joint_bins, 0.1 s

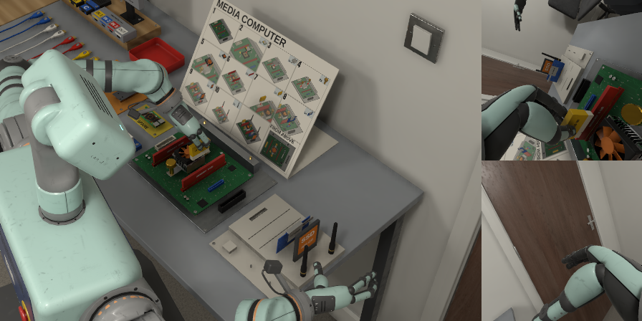R joints 1 14 -12 143 11 -72 111, 440 -177 257, 72 60 -34, 67 -73 11, 81, tips 13 -10 103, 18 89 104, 3 90 105. L joints 4 76 -13 106 120 -54 -64, 415 367 112, 35 1 -94, -24 97 -8, 8, tips 13 -28 104, 18 -47 106, 3 -48 105. Torso joints 289. Base. Camera -85 -733 1306, 34 61 -72, 88 -48 1

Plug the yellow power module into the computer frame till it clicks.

128 128 128 128 128 128 128 255 128 128 128 128 128 128 128 128 128 116 131 141 120 144 119 114 0 128 128 128 128 128 128 128 128 128 128 128 128 128
